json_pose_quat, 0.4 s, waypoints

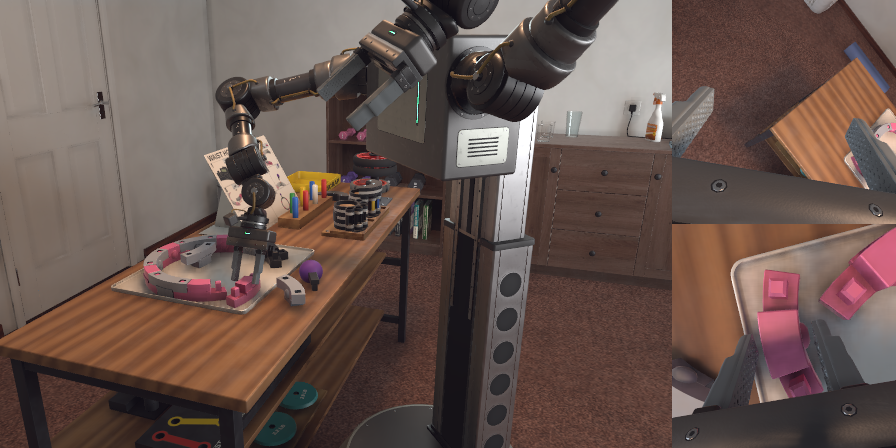R 450 -170 55, 27 30 -91, 74 -67 0, 46. L 420 376 522, 73 -16 -66, -3 -98 21, 110. Base. Camera 698 1062 597, -35 -88 -31, -93 37 0
{"right": {"position": [0.450, -0.170, 0.055], "rotation": [0.083, -0.895, -0.396, -0.190], "gripper": 0.046}, "left": {"position": [0.420, 0.376, 0.522], "rotation": [0.102, 0.912, 0.028, 0.397], "gripper": 0.110}, "base": [0.000, 0.000, 0.000]}

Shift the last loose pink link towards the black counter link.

{"right": {"position": [0.450, -0.170, 0.053], "rotation": [0.084, -0.895, -0.396, -0.186], "gripper": 0.006}}
